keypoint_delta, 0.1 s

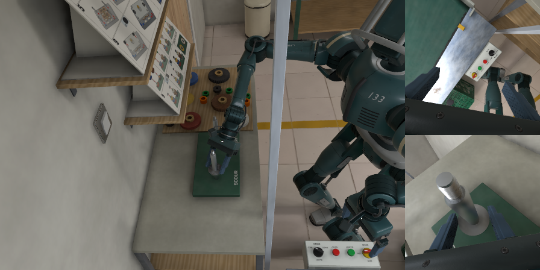R -73 1015 756, -42 71 -56, -80 0 60, 53. L 320 894 413, 0 100 0, -31 0 95, 110. Base. Camera 1906, -9 74 67, 99 12 0

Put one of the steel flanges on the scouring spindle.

R500539501492500506508500494 L500501500500499500500499500 B500500500
